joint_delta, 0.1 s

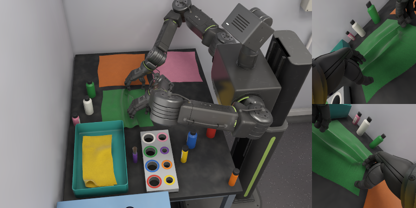R joints 105 71 -124 134 -139 59 -101, 445 -249 37, 1 1 -100, 100 0 1, 50, tips 13 8 104, 18 70 105, 3 71 105, -11 71 102, -24 73 92. L joints 105 -1 -117 108 59 -74 119, 442 -88 37, 1 0 -100, -100 0 -1, 50, tips 12 -8 104, 18 -70 105, 3 -70 105, -10 -71 102, -23 -73 92. Torso joints 610. Base. Camera 505 853 1107, -10 -68 -73, -99 12 3

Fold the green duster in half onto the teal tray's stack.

R463534515544464521509501t500500500i500500500m500500500r500500500l500500500 L487489504543486464546501t500500500i500500500m500499500r500501500l500500500 T499 B500500500
